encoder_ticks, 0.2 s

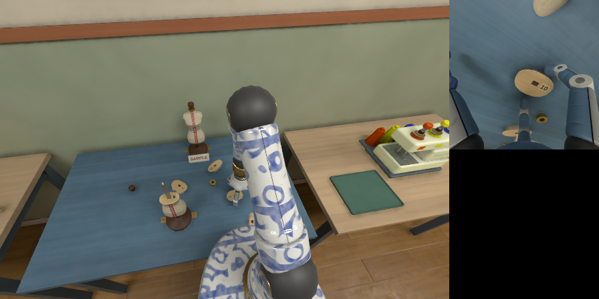R joints -12 40 -12 126 29 16 -118, 417 11 21, 0 0 -100, -5 100 0, 121, tips 0 -111 127, 41 23 147, -41 23 147. Torso joints 542. Base. Camera 18 139 803, 65 -10 -76, -15 -99 0
1912,2508,1916,3483,2374,2231,709,121,0,-111,127,41,23,147,-41,23,147,542,0,0,2048

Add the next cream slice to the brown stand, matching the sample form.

1921,2515,1926,3484,2377,2220,705,121,0,-111,127,41,23,147,-41,24,147,542,0,0,2048
